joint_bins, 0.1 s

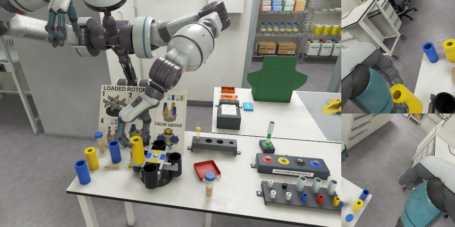R joints 138 28 -67 113 -99 109 -100, 601 24 518, 0 0 -100, 100 0 0, 119, tips 21 -14 152, 30 130 154, 6 130 155. L joints -30 128 46 87 136 -43 -42, 817 319 221, 1 0 -100, -60 80 -1, 36, tips 21 -30 153, 30 -86 155, 6 -86 154. Torso joints 424. Base. Camera 1454 551 698, -86 -14 -50, -15 99 -3

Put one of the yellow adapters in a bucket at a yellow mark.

128 128 128 128 128 128 128 255 128 128 128 128 128 128 128 128 128 127 126 129 124 128 127 126 45 128 128 128 128 128 128 128 128 128 128 128 128 128
